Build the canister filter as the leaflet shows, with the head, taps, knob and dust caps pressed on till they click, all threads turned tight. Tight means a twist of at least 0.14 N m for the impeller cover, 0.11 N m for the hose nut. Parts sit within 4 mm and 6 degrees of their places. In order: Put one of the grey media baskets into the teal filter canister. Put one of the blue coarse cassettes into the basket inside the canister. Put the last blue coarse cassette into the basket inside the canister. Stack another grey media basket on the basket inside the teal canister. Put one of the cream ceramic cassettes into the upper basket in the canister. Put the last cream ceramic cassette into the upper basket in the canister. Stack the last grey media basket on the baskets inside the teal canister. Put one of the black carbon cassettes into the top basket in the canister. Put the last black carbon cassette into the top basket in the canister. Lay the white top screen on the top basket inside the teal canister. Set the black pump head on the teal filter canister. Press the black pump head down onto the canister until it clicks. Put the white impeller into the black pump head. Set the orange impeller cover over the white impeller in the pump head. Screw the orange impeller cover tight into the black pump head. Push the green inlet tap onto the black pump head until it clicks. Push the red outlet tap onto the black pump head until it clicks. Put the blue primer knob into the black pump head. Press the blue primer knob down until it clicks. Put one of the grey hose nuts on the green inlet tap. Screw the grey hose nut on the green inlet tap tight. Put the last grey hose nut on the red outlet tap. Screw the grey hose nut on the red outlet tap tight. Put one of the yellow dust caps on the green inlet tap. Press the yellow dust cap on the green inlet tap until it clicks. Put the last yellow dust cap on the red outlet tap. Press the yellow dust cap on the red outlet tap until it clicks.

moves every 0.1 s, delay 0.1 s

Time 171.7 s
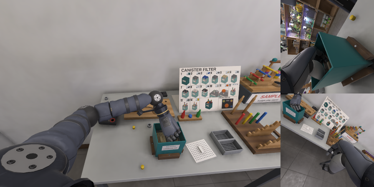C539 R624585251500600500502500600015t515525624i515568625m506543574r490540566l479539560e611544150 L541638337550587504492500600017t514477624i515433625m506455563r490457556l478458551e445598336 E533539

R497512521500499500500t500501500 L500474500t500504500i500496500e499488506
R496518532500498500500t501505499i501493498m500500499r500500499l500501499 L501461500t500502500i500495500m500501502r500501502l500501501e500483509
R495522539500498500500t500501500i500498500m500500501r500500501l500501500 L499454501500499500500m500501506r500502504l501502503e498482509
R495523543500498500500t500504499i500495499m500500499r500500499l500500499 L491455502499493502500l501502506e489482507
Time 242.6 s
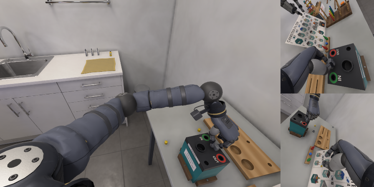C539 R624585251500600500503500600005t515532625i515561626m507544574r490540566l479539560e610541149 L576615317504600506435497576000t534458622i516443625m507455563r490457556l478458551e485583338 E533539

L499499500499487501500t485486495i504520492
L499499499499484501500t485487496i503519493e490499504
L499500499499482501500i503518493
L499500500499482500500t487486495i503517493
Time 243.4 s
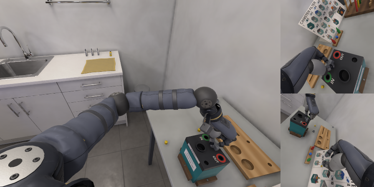C539 R624585251500600500503500600005t515532625i515561626m507544574r490540566l479539560e610541149 L575615316500600504406499535000t526462624i516442626m507455563r490457556l478458550e478584340 E533539

L499500499499482500500t495485495i503516494
L500500499499482500500
L500500499499482500500t498485494i503516494
L500500499499483500500i502515495
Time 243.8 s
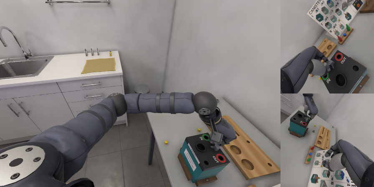C539 R624585251500600500503500600005t515532625i515561626m507544574r490540566l479539560e610541149 L575615316499600502400499508000t524463625i516441626m507455563r490457556l478458550e477585340 E533539

L500500498499484500500
L500500498499485500500
L500500498499486500500
L500500499499489500500
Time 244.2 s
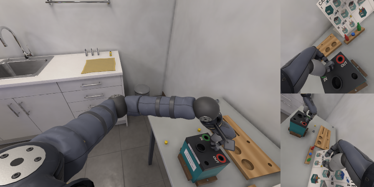C539 R624585251500600500503500600005t515532625i515561626m507544574r490540566l479539560e610541149 L575615315499600501401499485001t521464624i516441626m507455563r490457556l478458550e478586339 E533539

L500500499499492500500e501500500
L500500499500495500500
hold
L500500499500500500500
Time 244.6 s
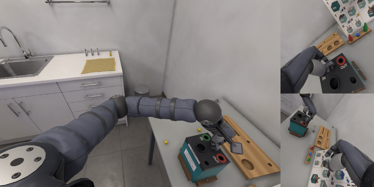C539 R624585251500600500503500600005t515532625i515561626m507544574r490540566l479539560e610541149 L575615315499600500403499477001t520464624i515441626m507455563r490457556l478458550e478586339 E533539

hold
L500499500
hold
hold
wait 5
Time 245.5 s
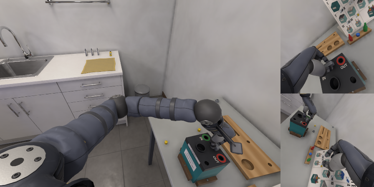C539 R624585251500600500503500600005t515532625i515561626m507544574r490540566l479539560e610541149 L575614315499600500403499478002t520465625i515440626m507455563r490457556l478458550e478586339 E533539

Lt503484495i502514495
Lt502492498i501507498
Lt500501500i500499500
Lt500502500i500498500
Lt500503500i500497500
Lt500503500i499497500
Lt499508499i499492499m500501503r500502502l501502502
Lt498515499i500486499m500500504r500501504l500501503
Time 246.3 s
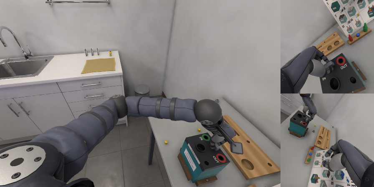C539 R624585251500600500503500600005t515532625i515561626m507544574r490540566l479539560e610541149 L575614315499600500403499478009t519469625i515436626m507455563r490457556l478458551e478586339 E533539

Lt497513500m500501508r500502507l501502506
Lt497509500r500501506l500501503
Lm500500506r500500504l501502504
Lm500500504r500500502l501501503
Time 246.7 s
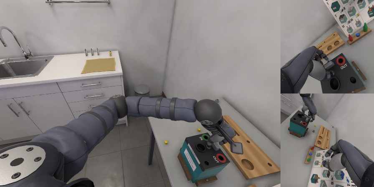C539 R624585251500600500503500600005t515532625i515561626m507544574r490540566l479539560e610541149 L575614315499600500403499478027t516482624i515424625m507456571r490459563l478460556e478586339 E533539

Lr500500502
L500501500t499500500r500500502l500500502
L501501499r500500502
L501501499r500501501
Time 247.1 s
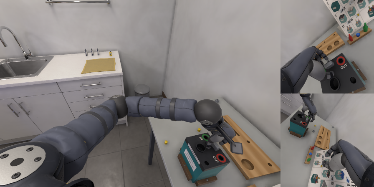C539 R624585251500600500503500600005t515532625i515561626m507544574r490540566l479539560e610541149 L575615315499600500403499478028t515483624i515423625m507456574r490459565l479461559e479586339 E533539

L501501499
L501502500500500499500
L500504500
L499507500
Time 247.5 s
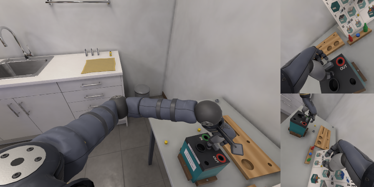C539 R624585251500600500503500600005t515532625i515561626m507544574r490540566l479539560e610541149 L575616315500600500403500478028t515483624i515423625m507456574r490460566l479461559e478587339 E533539

L499509500
L500514500
L500519501
L500521501
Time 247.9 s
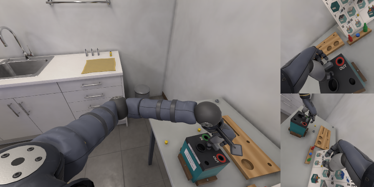C539 R624584251500600501503499600005t515532625i515561626m507544574r490540566l479539560e611541150 L576616315500600500403500478028t514483624i515423625m507456574r490460566l479461559e479588339 E533539

L499522501t502500501
L499518502
L499510502t504500502
L500501502
